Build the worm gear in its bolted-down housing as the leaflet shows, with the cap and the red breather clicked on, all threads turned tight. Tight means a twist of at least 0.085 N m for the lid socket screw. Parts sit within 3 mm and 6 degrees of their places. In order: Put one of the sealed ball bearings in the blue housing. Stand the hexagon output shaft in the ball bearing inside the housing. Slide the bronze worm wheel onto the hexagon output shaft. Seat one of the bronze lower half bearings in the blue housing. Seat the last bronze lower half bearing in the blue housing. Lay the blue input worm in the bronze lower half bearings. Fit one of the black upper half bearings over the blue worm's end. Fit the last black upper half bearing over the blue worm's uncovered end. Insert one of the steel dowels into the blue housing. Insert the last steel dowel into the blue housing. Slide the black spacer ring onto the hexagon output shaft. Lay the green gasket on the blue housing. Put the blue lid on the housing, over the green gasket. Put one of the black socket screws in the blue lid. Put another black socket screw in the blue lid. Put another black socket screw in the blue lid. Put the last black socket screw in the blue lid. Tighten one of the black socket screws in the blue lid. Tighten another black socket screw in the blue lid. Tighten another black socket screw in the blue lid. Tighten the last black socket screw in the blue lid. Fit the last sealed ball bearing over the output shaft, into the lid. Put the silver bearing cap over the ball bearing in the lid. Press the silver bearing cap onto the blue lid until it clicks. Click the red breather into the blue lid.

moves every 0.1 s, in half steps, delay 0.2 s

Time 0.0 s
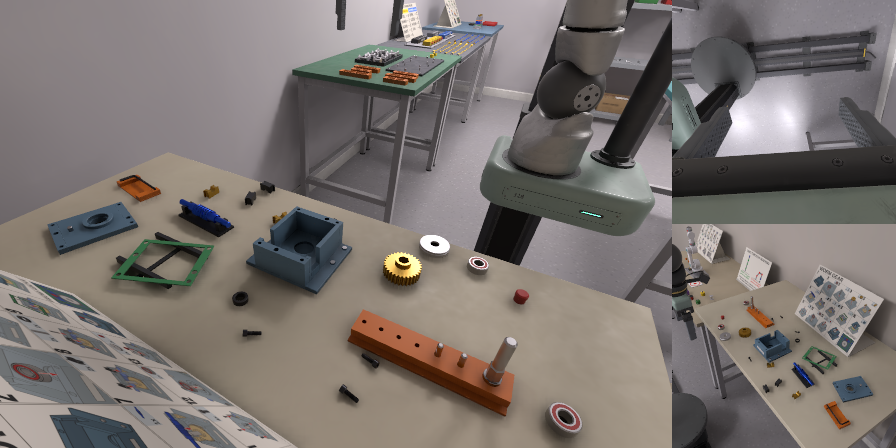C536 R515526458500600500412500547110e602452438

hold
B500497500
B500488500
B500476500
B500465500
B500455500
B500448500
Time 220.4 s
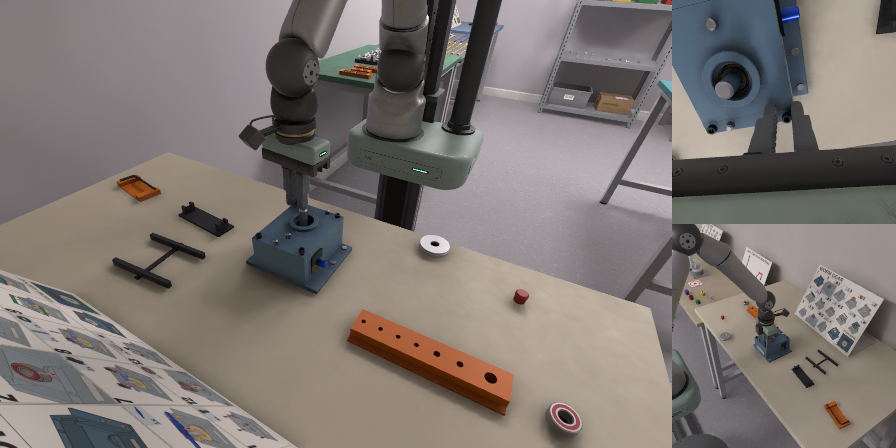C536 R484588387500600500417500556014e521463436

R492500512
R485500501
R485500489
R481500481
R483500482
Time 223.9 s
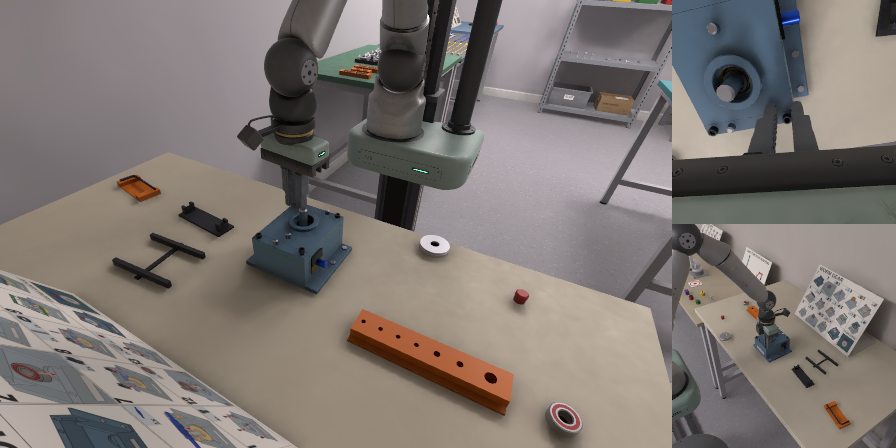C536 R484588387500600500417500556014e522463435

R505500516
R494500513
R485500501
R485500489
R482500484
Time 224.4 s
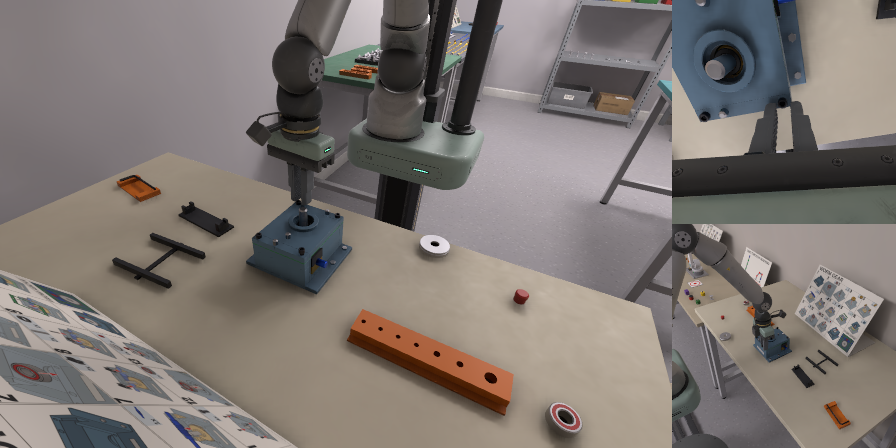C536 R485588391500600500417500556014e522462437

R483500482
R493500483
R507500485
R515500499
R513500511
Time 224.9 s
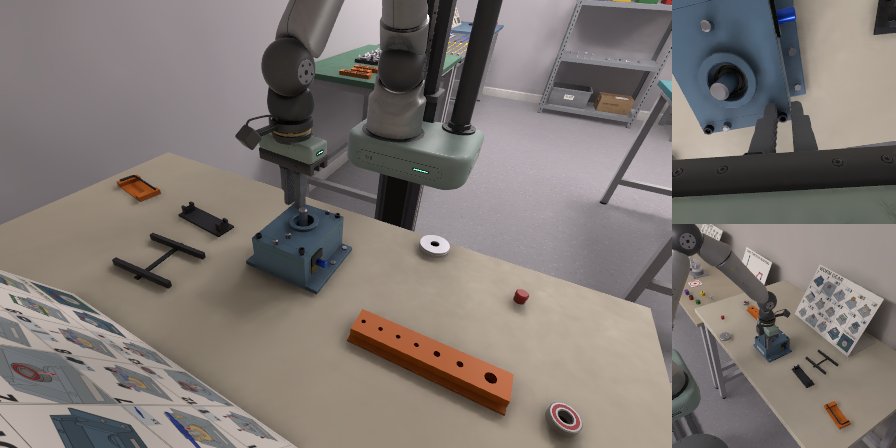C536 R482588387501600500417500556013e521463435

R510500514
R503500511
hold
hold
hold
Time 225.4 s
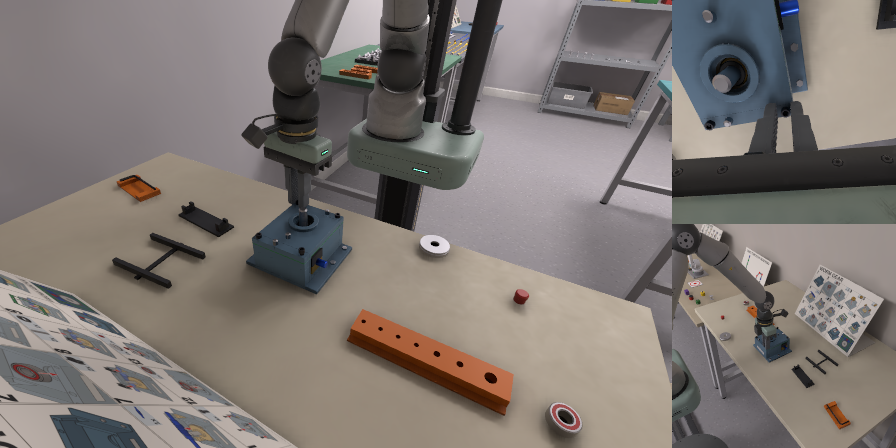C536 R484588388500600500417500556013e522462436

hold
R500500500500500500487
hold
hold
hold
R500500500500504500500
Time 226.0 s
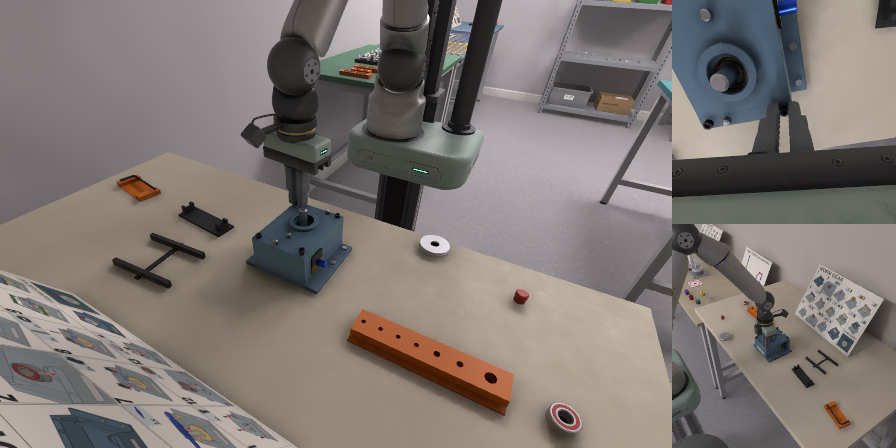C536 R484588388500600500417500556009e522462436

R500500500500516500500
R500500500500534500500
R500500500500562500500
R500500500500586500500
R500500500500598500500
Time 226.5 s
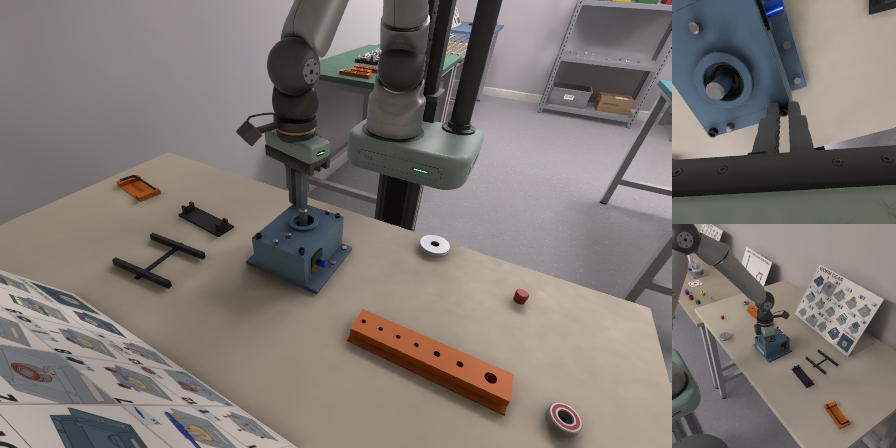C536 R484588388500600500430500571009e523462435

R500500500500604500500
R500500500500606500500
R500502500500604500500
R500502500500602500500
R500502500500596500500
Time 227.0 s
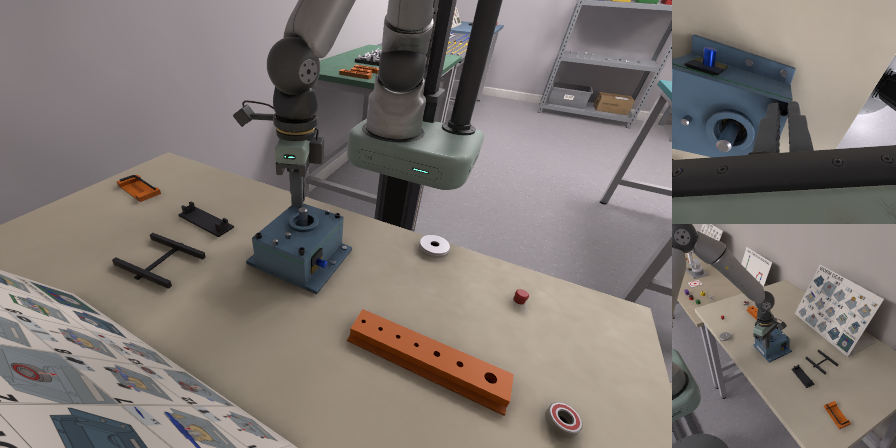C536 R484588389500600500519500598008e528464431

R500502500500574500500e527510481
R500502500502546501500
R500502500502522501500
hold
hold
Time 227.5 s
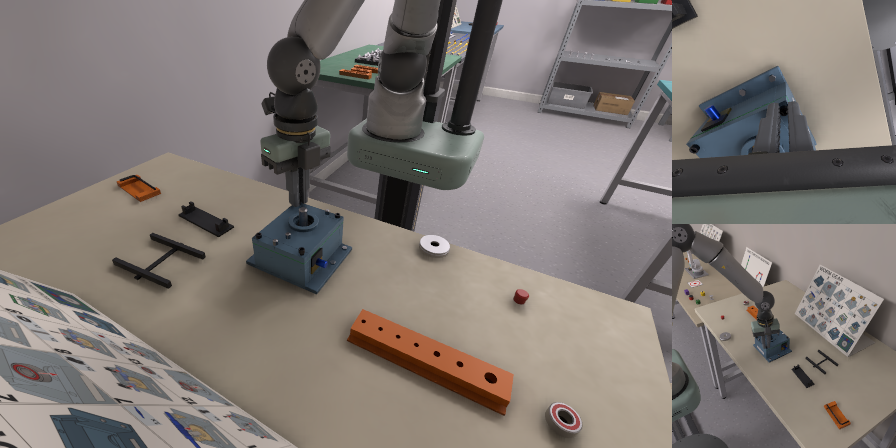C536 R484588388500600500576500564008e535466427

R500502500500498500510
R500502500500498500505
hold
hold
hold
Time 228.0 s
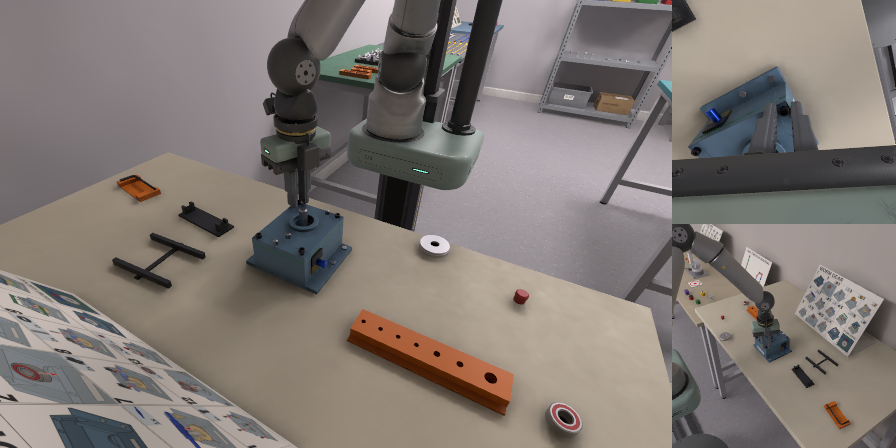C536 R484588388500600500577500564013e535466427

hold
R500488500
R501472498500498500500
R501456490500484500500
R502450480500466500500
R504464461500436500500
R508484444500408500500
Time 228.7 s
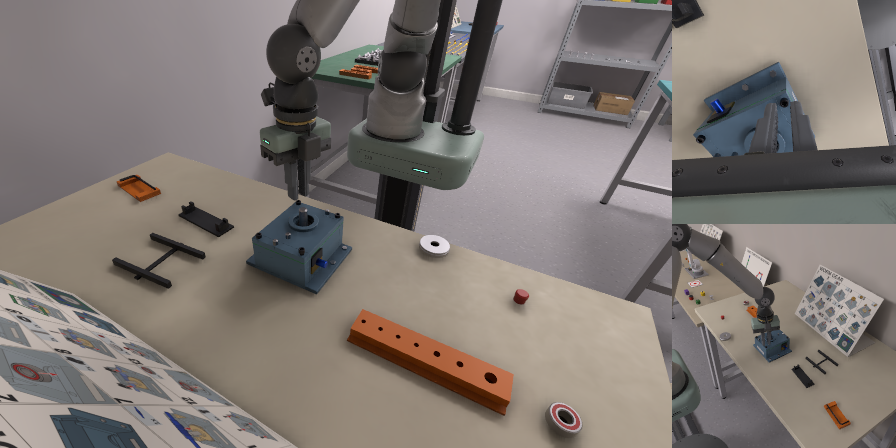C536 R484581387500600500571500571013e536463432

R506496435500398500500
R508498435500396500503
R508498435500394500500
R508498435500392500500
R508498437500394500500
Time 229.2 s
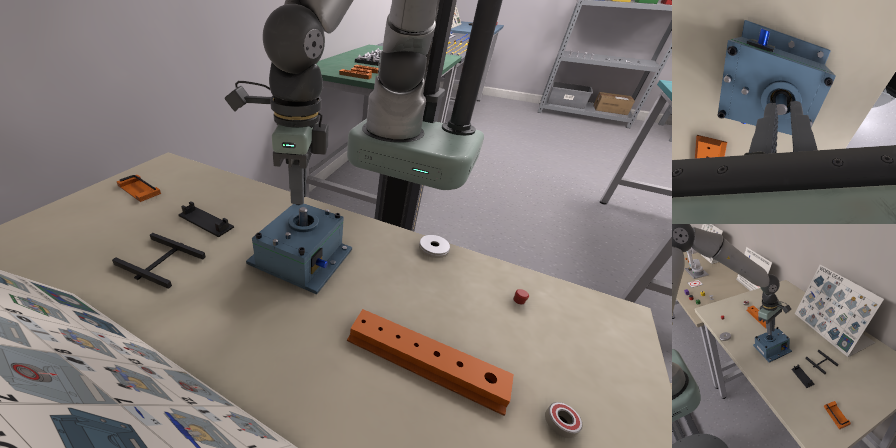C536 R486577373500600500499500600016e532465429

R507500439500400500500
R506510449500416500500
R504520461498436499500
R503524478498464499500
R501524492500488500500
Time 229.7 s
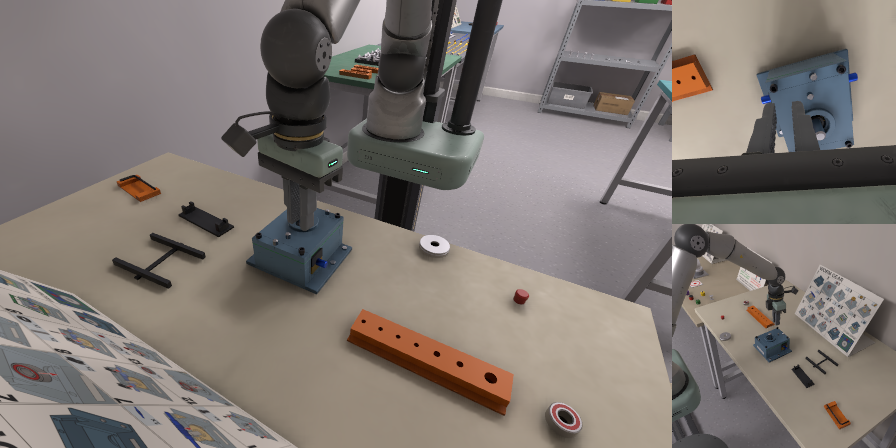C536 R488579355500600500414499551016e524471421

R501520498
R500514500
hold
hold
hold
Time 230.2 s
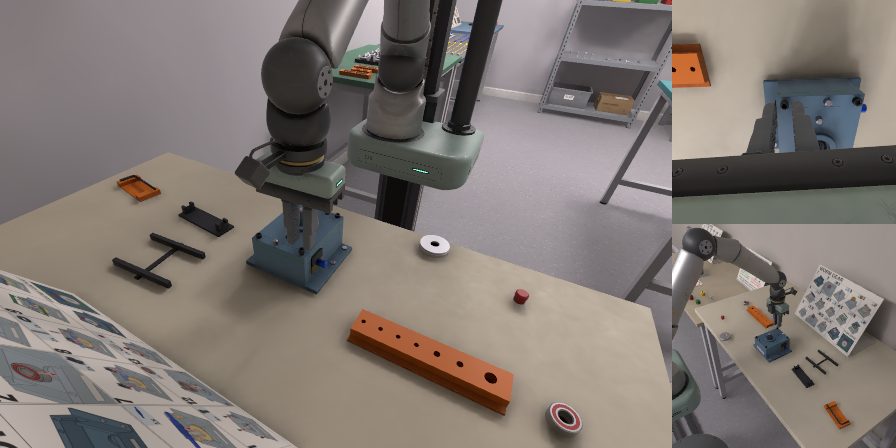C536 R488584353500600500409500542016e523473419

R504508508498500499497
R506516515
R505520512
R503522505
R496514505
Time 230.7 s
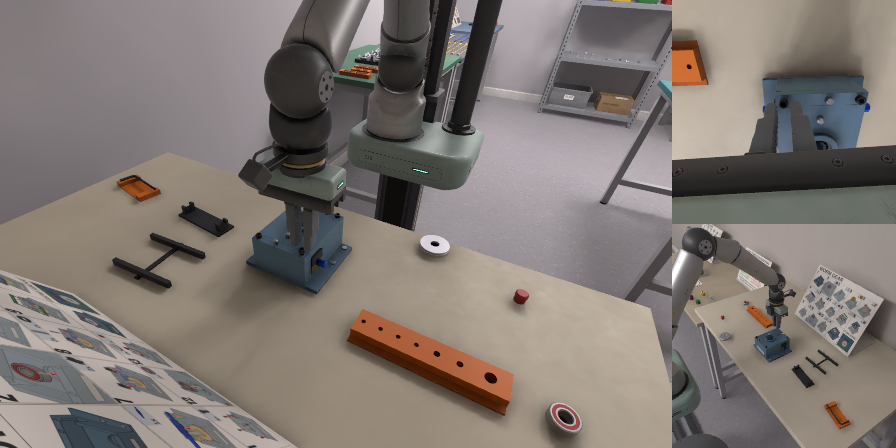C536 R489585355500600500409500542013e523473419

R491504503
R489500494
R486500485
R483500480
R485500480
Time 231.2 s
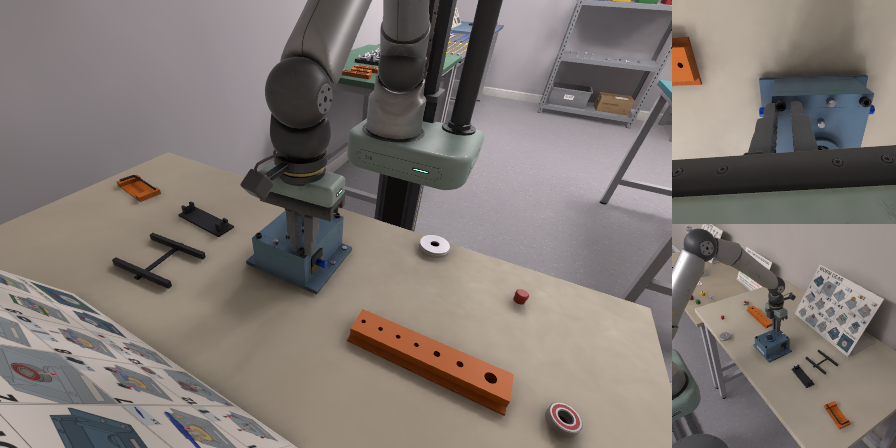C536 R489589355501600499409501542013e522474418

R497500484
R509500490
R516498503
R515498513
R515498518
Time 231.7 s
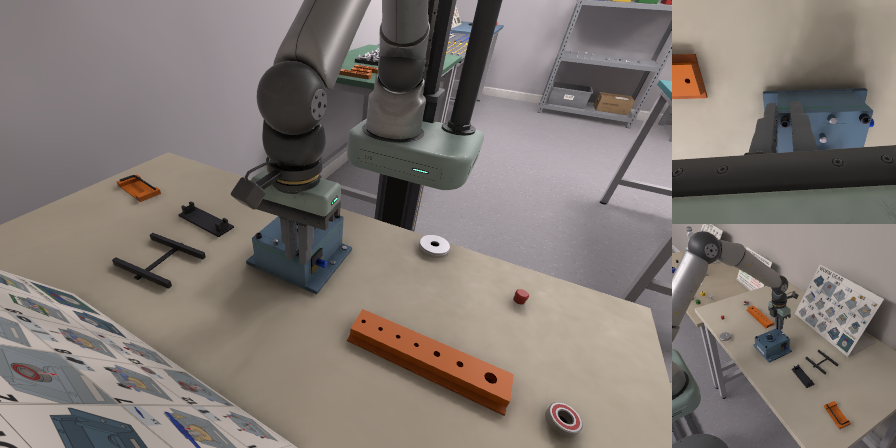C536 R488589351500600500409500542013e522476416

R513500519
R503500516
R491500510
R485500499
R485500487
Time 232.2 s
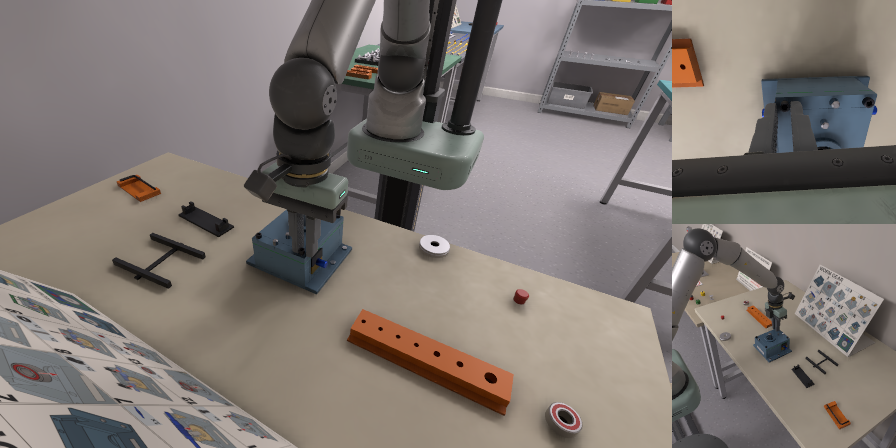C536 R490589355500600499409500542013e523474418

R483500480
R486500479
R499500485
R509500490
R514500502
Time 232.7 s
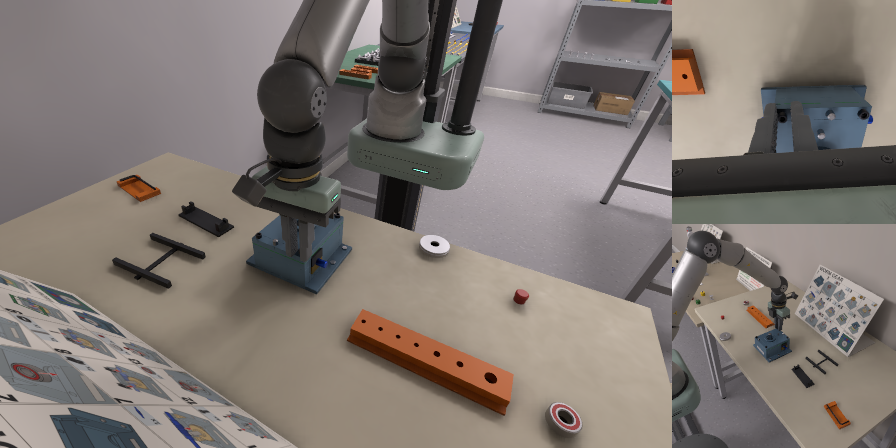C536 R487589351501600500409501542013e521476416

R515500513e515490505
R517498520
R515498519
R503500516
R491500510
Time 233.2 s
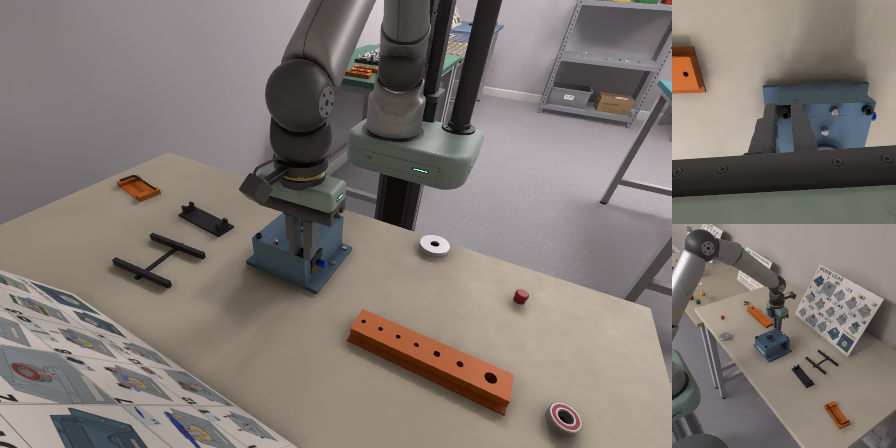C536 R489589354499600499409500542013e524474418

R484500497
R486500485
R483500480
R487498481
R499500485
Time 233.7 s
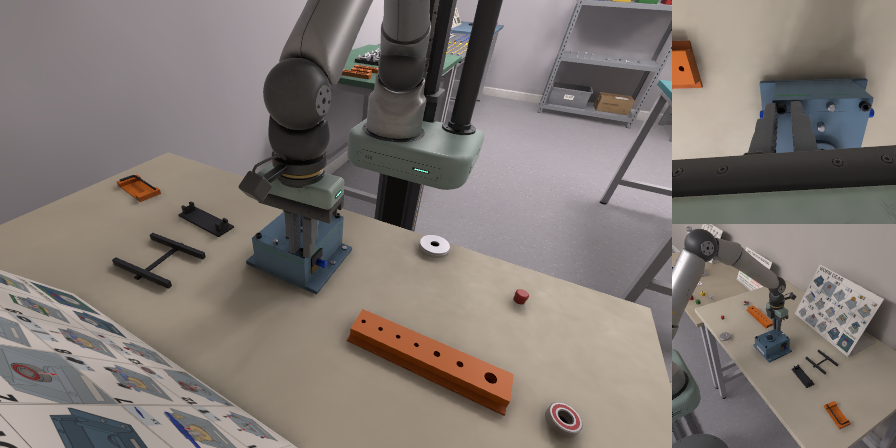C536 R488589353500600500409501542013e522475416

R509500490
R514500502
R513500513
R517500520
R515498519
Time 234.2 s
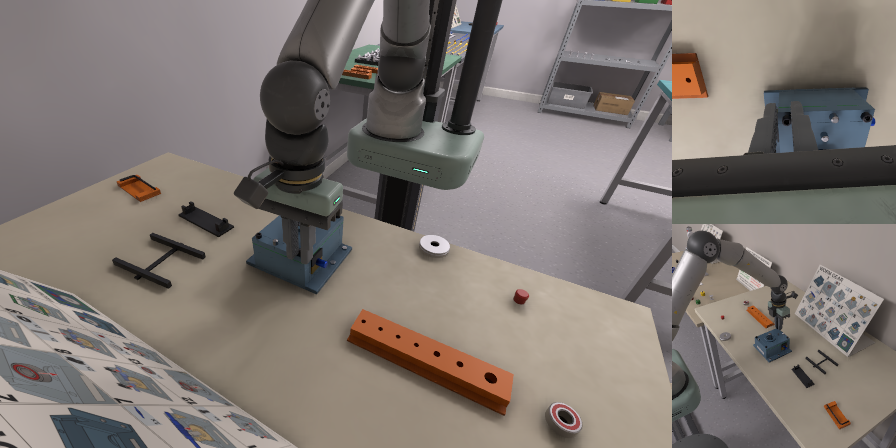C536 R488589351500600499409500542013e523476416

R503500516
R491500510
R485500499
R485500487
R483500480
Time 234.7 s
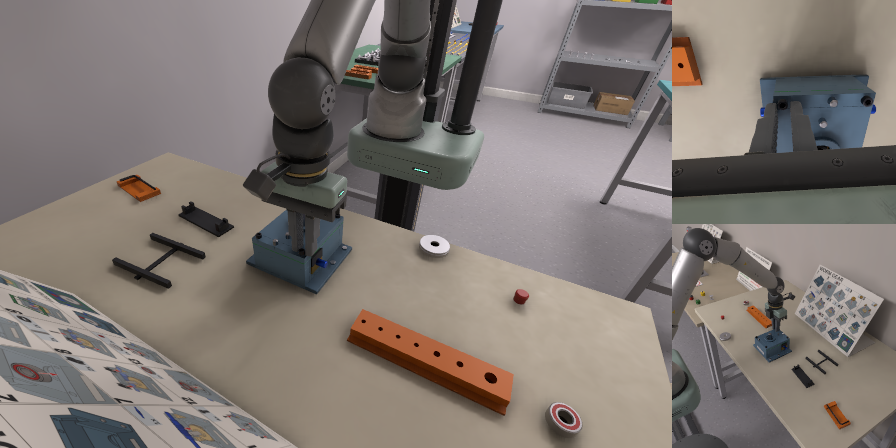C536 R489589355500600499409500542013e523474418

R486498479
R497500484
R509500490
R516500503
R515500513
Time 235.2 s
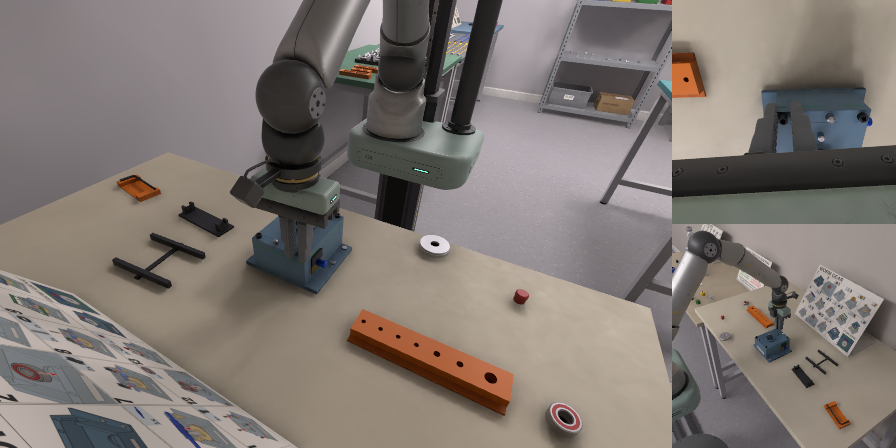C536 R487589351500600500409501542013e522476415

R515500519
R515500519
R503500516
R491500510
R485500499
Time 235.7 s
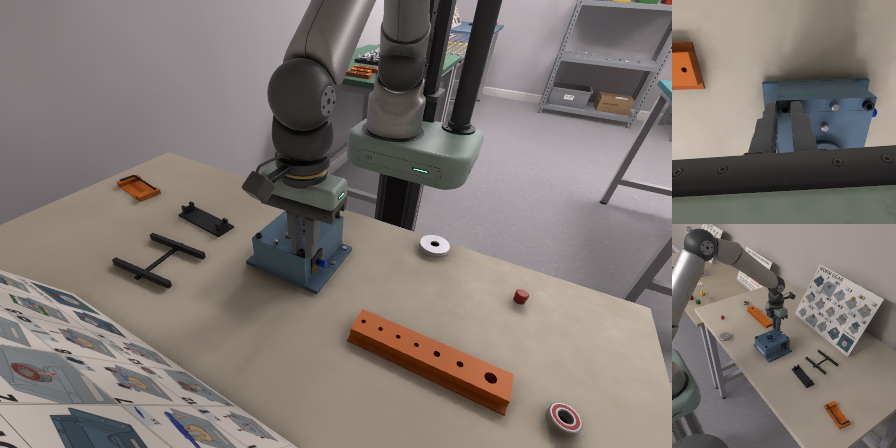C536 R490589355499600499409500542013e524474418

R485500487
R483500480
R485500480
R497500484
R510500489
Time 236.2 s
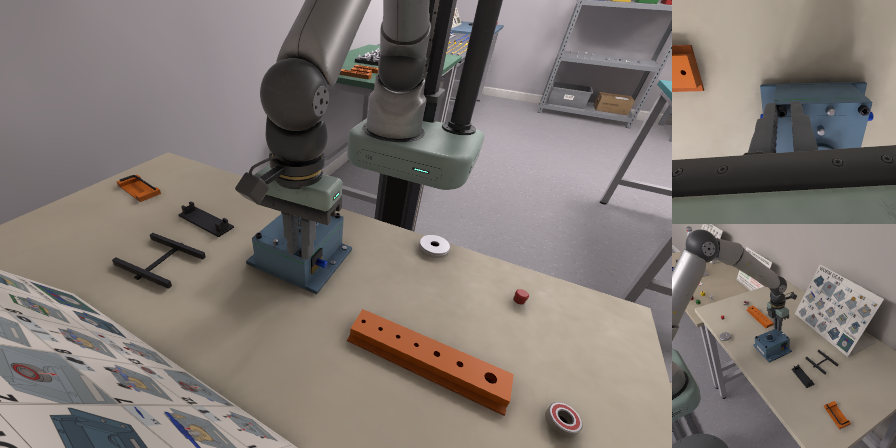C536 R487589352501600500409501542013e522476416

R516500503
R514500515
R517500520
R513500519
R503500516
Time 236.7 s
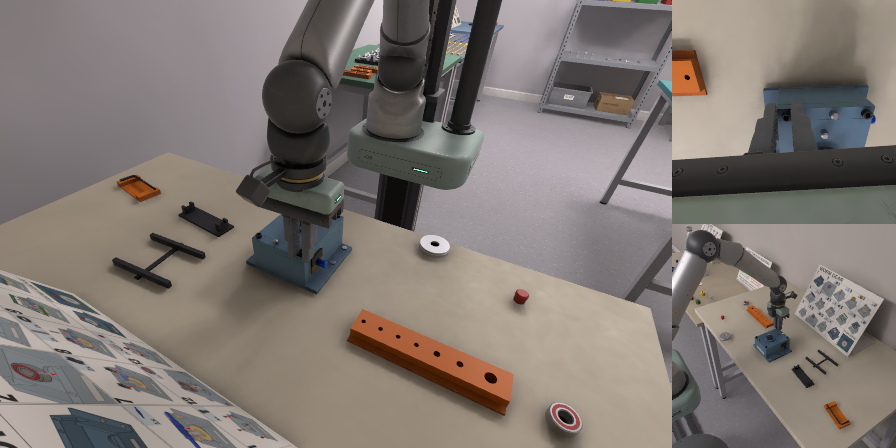C536 R489589353500600499409500542013e523475417

R491500510
R484500497
R485500487
R485500480
R485500480
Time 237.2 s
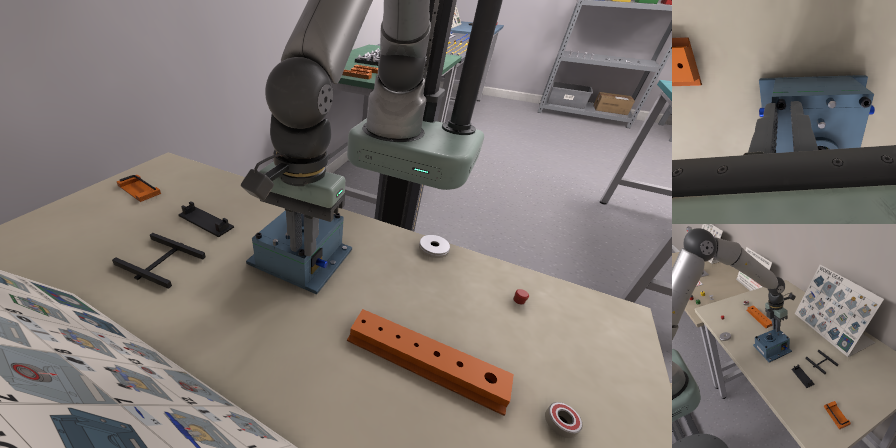C536 R488589354500600499409501542013e522475417

R497500484
R509500490
R516500503
R513500513
R508500513
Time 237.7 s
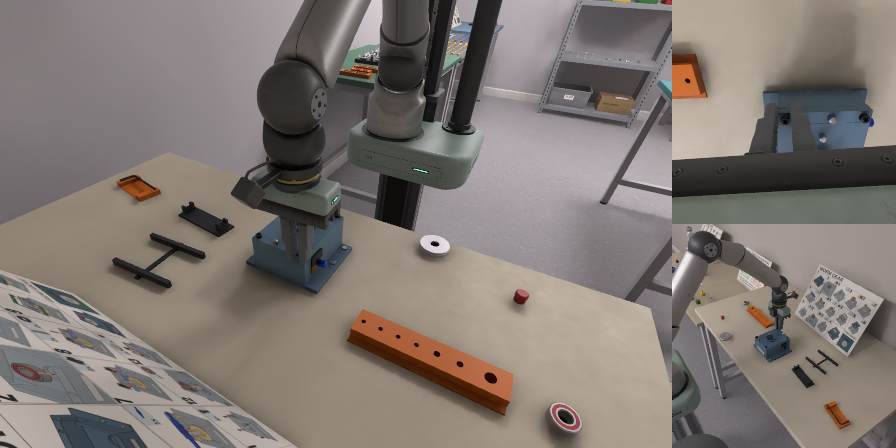C536 R488589351500600500409500542013e522476415

R499498508
hold
hold
hold
hold
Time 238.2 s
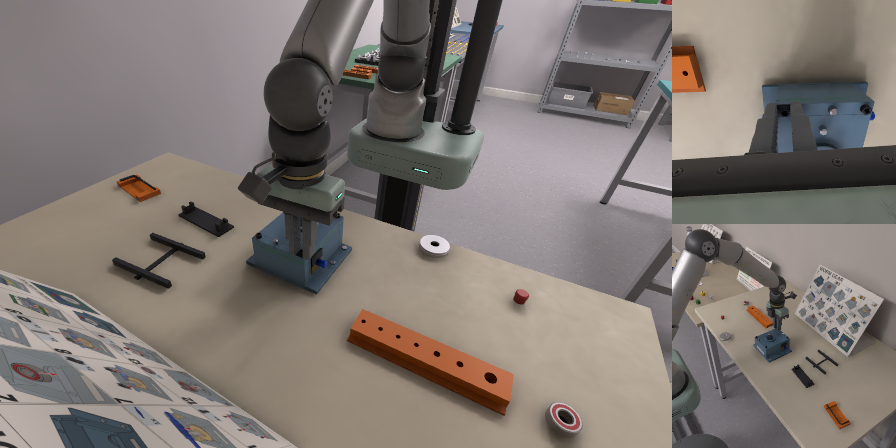C536 R488588353500600499409500542013e523475417

R498500499500500500487
hold
R500500500
hold
R500500500500502500500
R500500500500516500500
R500500500500536500500
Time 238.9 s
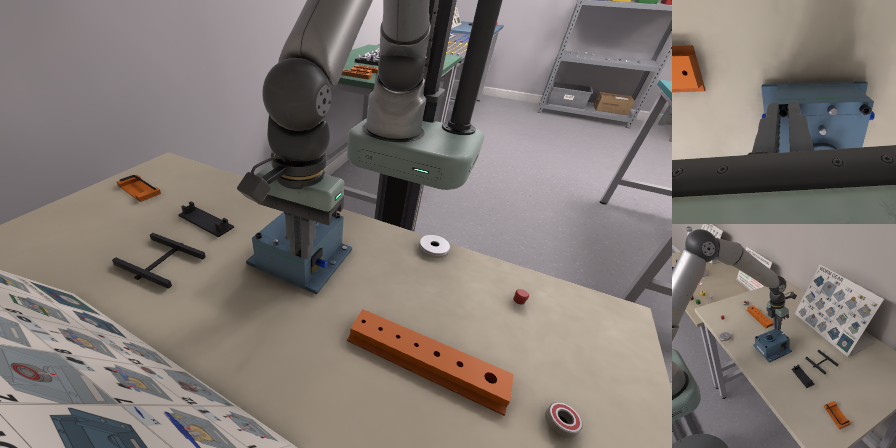C536 R488588353500600499409500542008e522475417

R500500500500566500500
R500500500501592498500
R500500500501604498500
R500500500500608500500e539510483
R500500500500608500500
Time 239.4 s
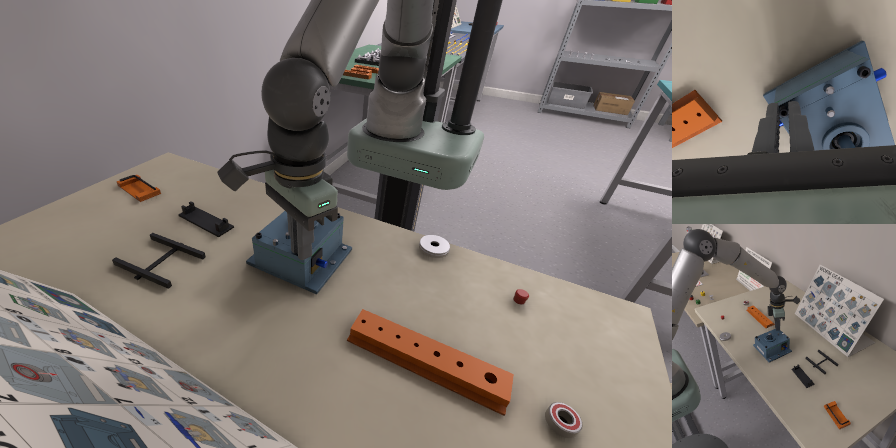C536 R488588353501600500447501585009e526476415

R500500500500608500500
R500500500500606500500
R501502498502600501500
R501502498500576500500
R501502498500548500500
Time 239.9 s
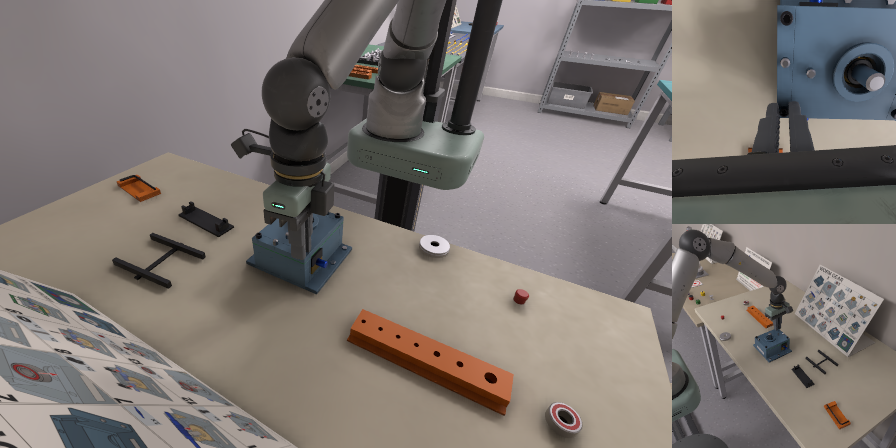C536 R488588353500600500553500585009e537479410

R498500499500524500500
hold
hold
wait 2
R498500499500500500510
R498500499499500502504
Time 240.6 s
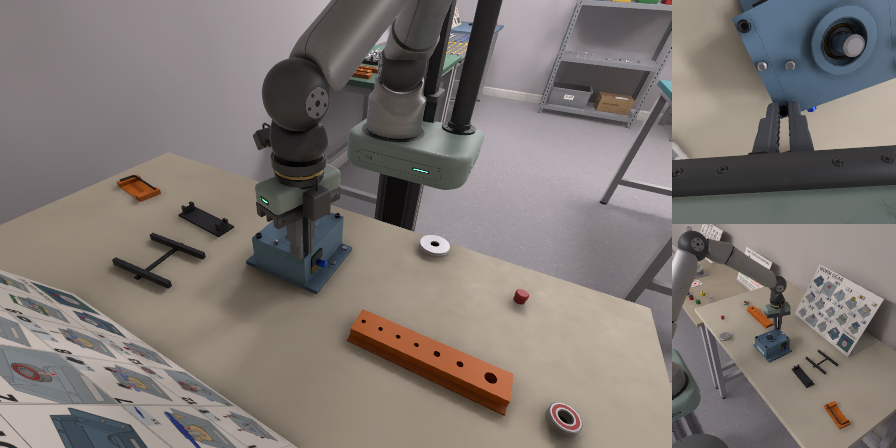C536 R488588353500600500571500570009e539480409

R500502500
R502500501500500500500
hold
R500500500
hold
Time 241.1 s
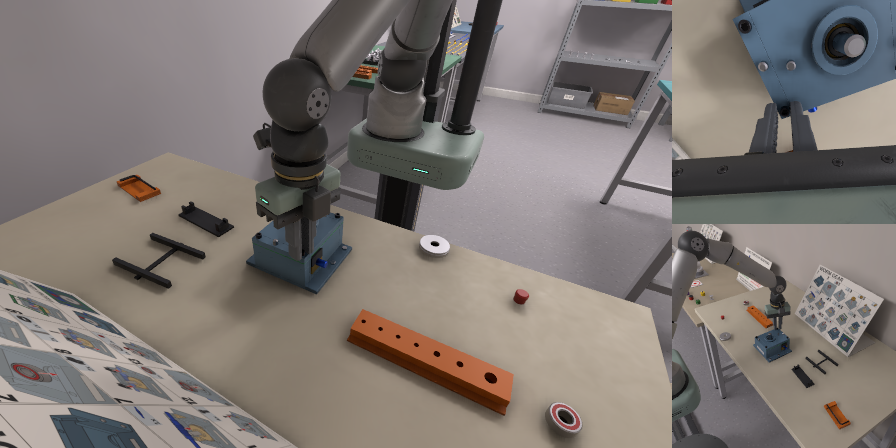C536 R488588353500600500571500570013e540480409

hold
R500488500
R503474499
R519458487
R540452473500500500503
R571474456500498500500
R591502441500498500505
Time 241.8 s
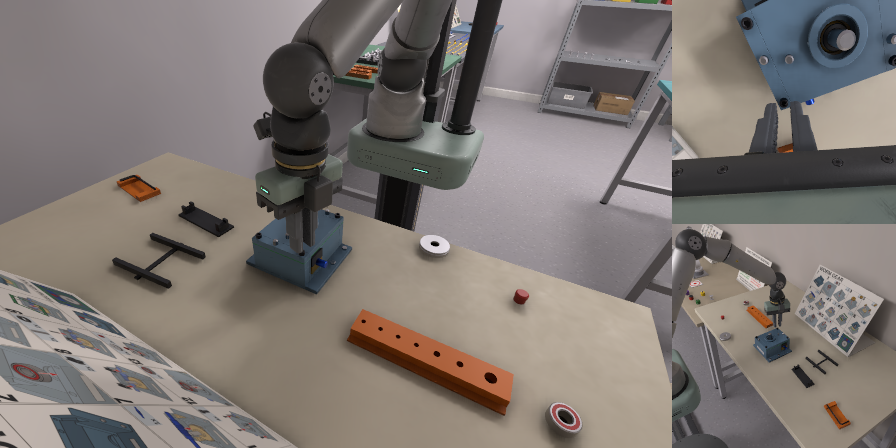C536 R491581351500600500571500570013e542478412

R599512433
R601512434500498500505
R601514436e548538476
R599514433500500500506e546544475
R601512434e540544475
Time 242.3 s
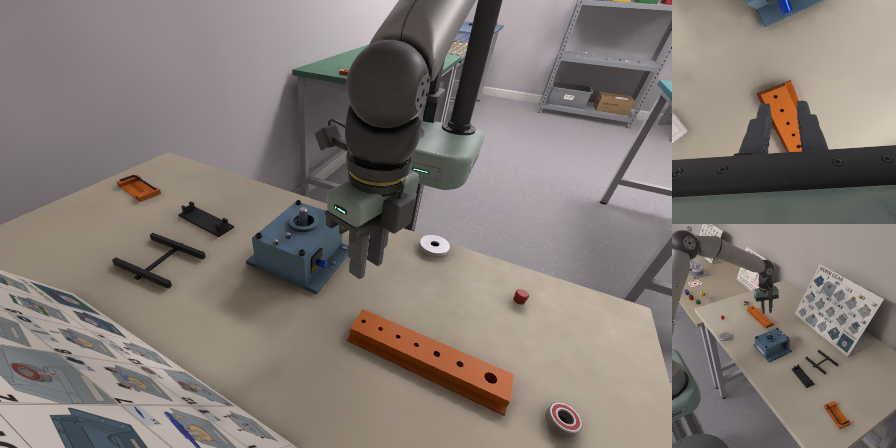C536 R514581336500600500570500571026e552483408

R599514435500498500505e536548474
R599514435e532554473
R601514434498498499505e528560471
R601512434e523568468
R596514437500498500506
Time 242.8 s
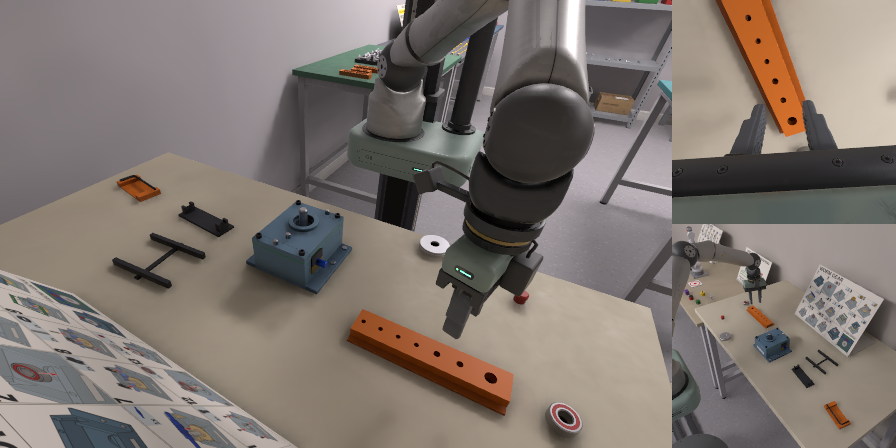C536 R542585318499600501570500572037e563496401

R584522443
R567528455499500497503
R538530474499500497500
R511530491
R501522498
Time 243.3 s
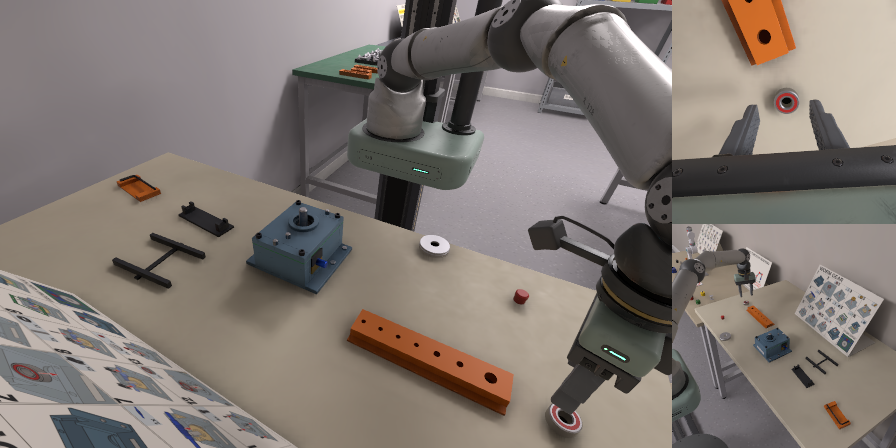C536 R568591301500600501569500572051e566521391

R500512500
R500506500
hold
hold
hold
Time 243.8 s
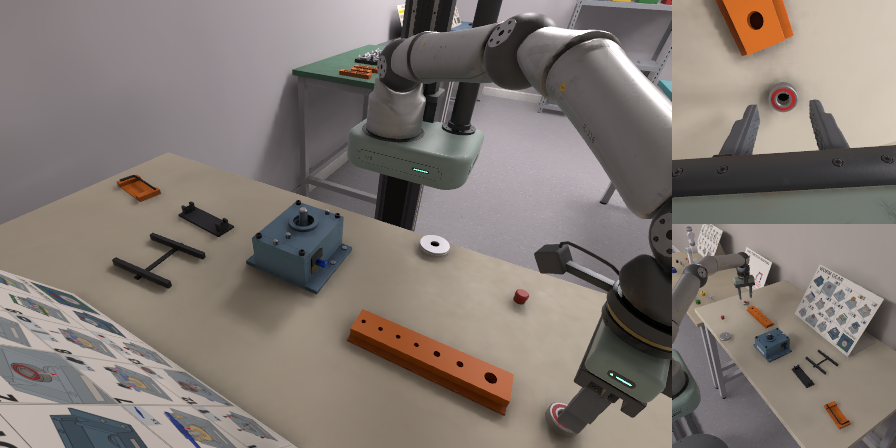C536 R568595301500600500569500572051e566522390

R500508500
R500518500
R500528500
R498534499
R498530499
R500520500
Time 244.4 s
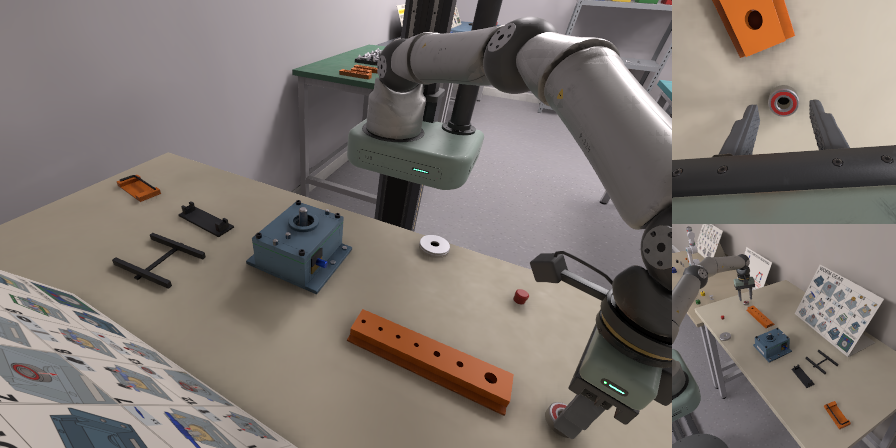C536 R568600301500600500569500572051e566525389

R502510501
hold
R500500500
R500500500500500500460
R500500500500500500460
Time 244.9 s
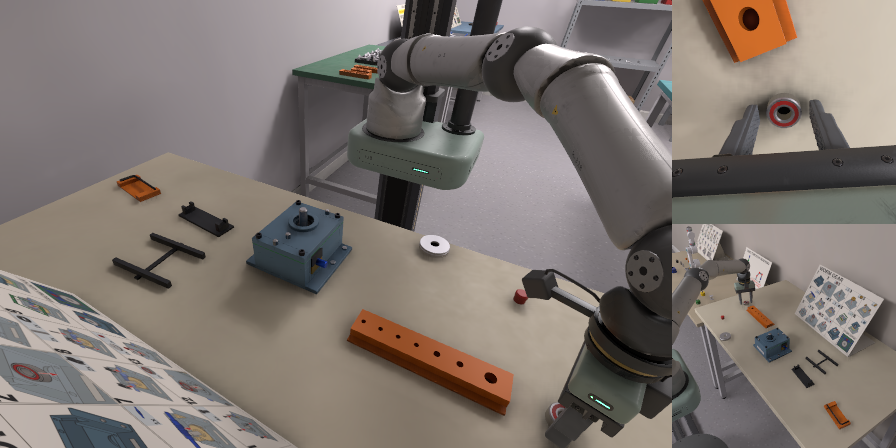C536 R568604301500600500569500572051e566526389

R500500500500500500460
R500498500500500500490
R500498500500500500490
R500500500500500500490
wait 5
R498486499
R495472503
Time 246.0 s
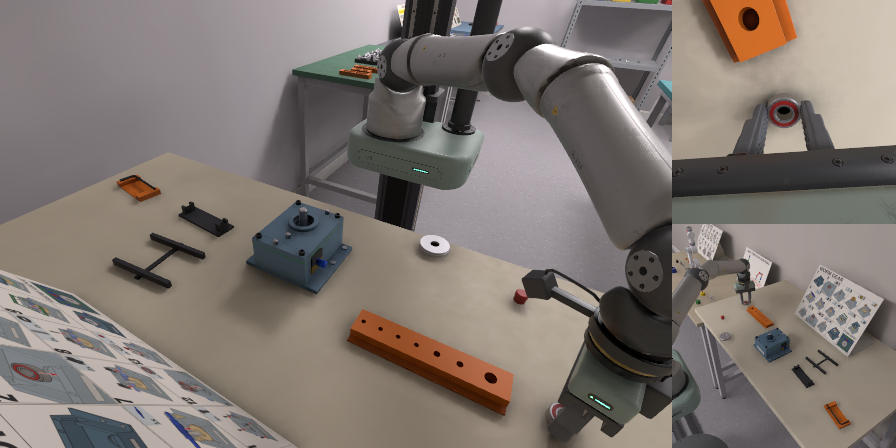C536 R568604301500600500569500572033e566526389

R479456518
R461448536
R440452556
R420468571
R413472579e496412545
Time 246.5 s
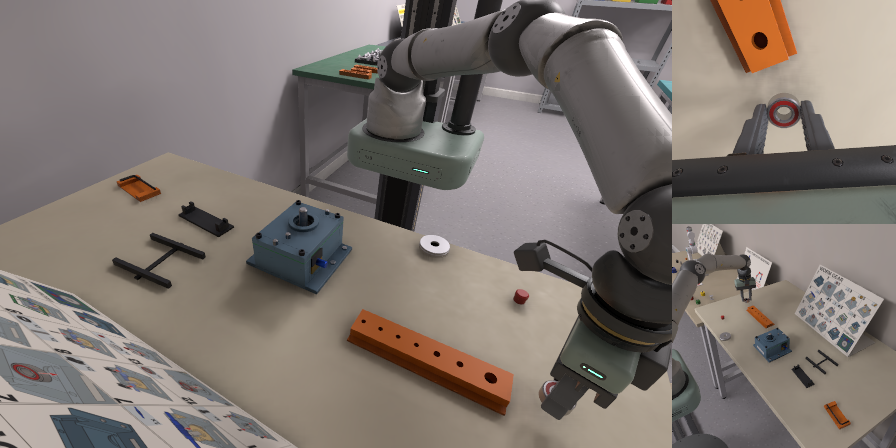C536 R564595305500600500569500572033e567515393

R413472579
R411472578
R410472578
R411472578500498500500
R411472578
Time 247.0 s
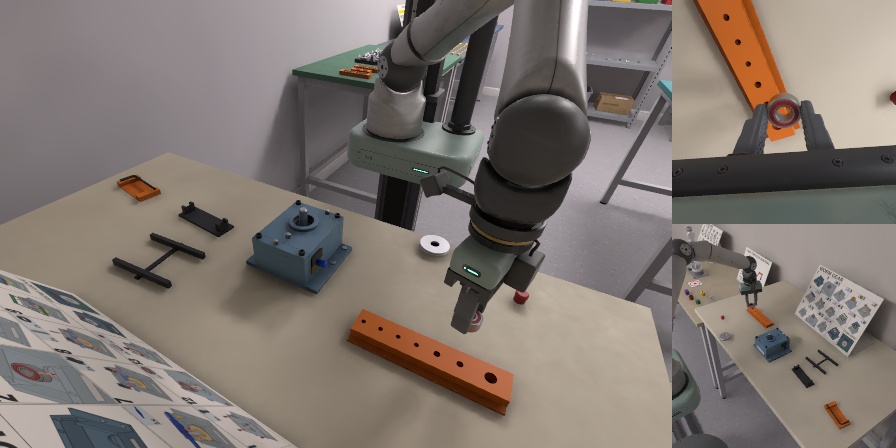C536 R540587326500600500569500573033e564491405

R411472578
R411472578
R411474578
R414474577
R414472577
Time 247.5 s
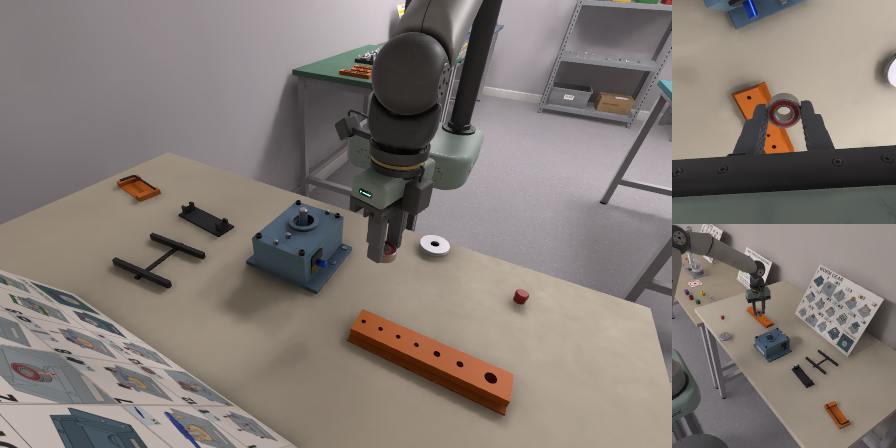C536 R513579350500600499568500573033e551473419

R415474575e469472532
R423486568
R440498554
R464514533
R486524510
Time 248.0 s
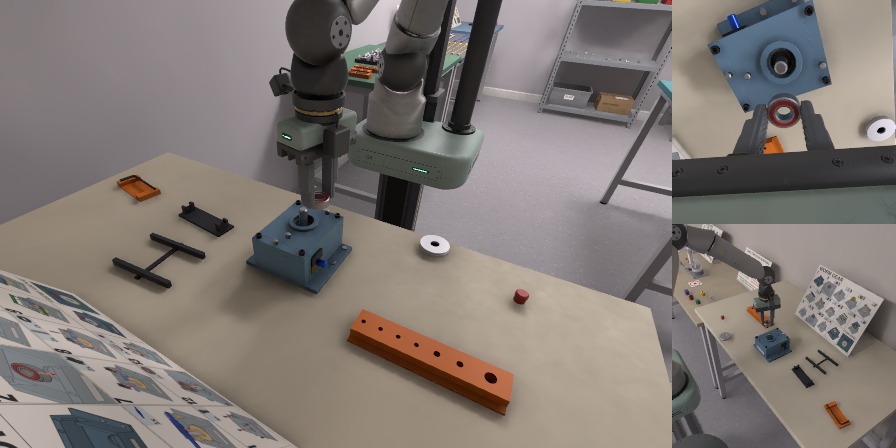C536 R492573369500600499568500573033e543466426

R497522501
R500512500
R500506500
hold
hold
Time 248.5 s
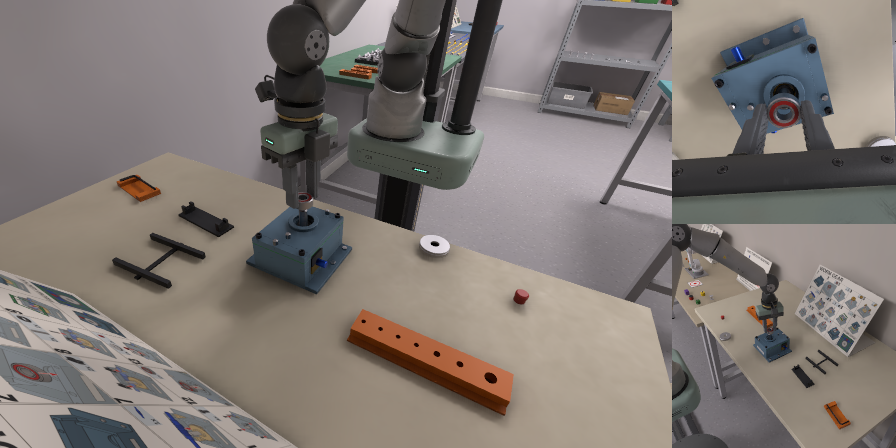C536 R487578373500600500568500573033e540467425

hold
R500504500
R502512501
R502518501
R500520500
R500526500
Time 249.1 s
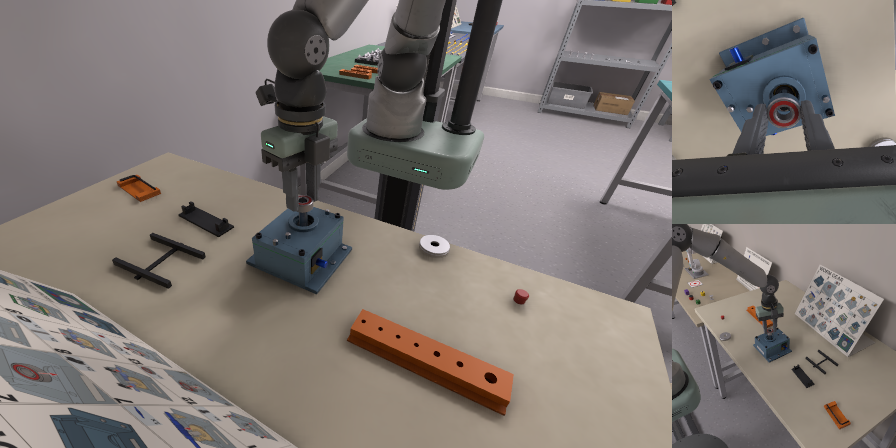C536 R487579373500600500568500573033e540467424

R500528500
R500524500
R500516500
hold
hold
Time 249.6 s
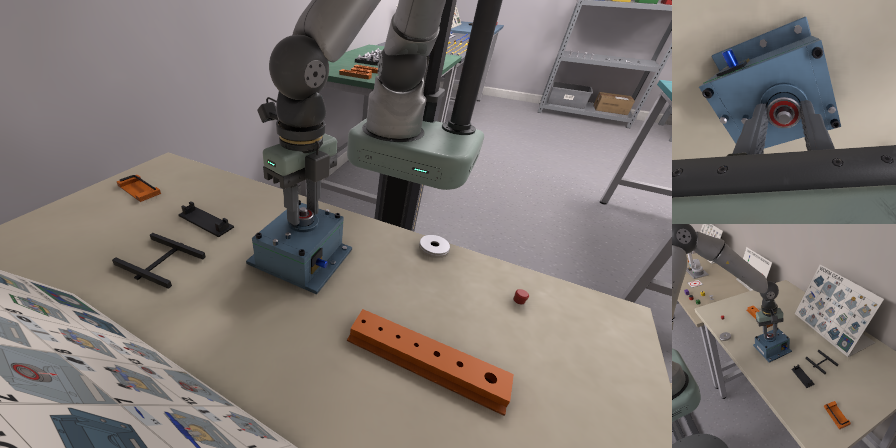C536 R487586373500600500568500573033e539470420

hold
R500502500500500500510
R500500500500500500508
hold
hold
